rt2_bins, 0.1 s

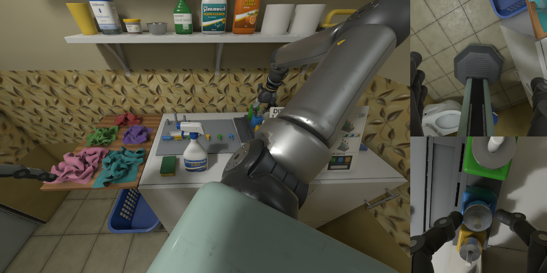R 150 -811 983, 11 -14 -98, -69 -73 2, 38, tips 0 -29 145, 23 102 129, 0 27 146, -23 103 129. L 484 29 1132, 0 0 -100, 0 -100 0, 126, tips 0 76 145, 23 -74 147, 0 -74 147, -23 -74 147. Base. Head -61 42. Camera 93 -76 1408, 36 -64 -68, -87 -49 0

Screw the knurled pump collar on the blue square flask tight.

0 128 128 128 128 128 128 197 128 130 128 128 128 128 128 126 128 128 128 128 128 128 128 128 128 128 0 128 128 128 128 128 128 128 128 128 128 128 128 128 128 128 128 128
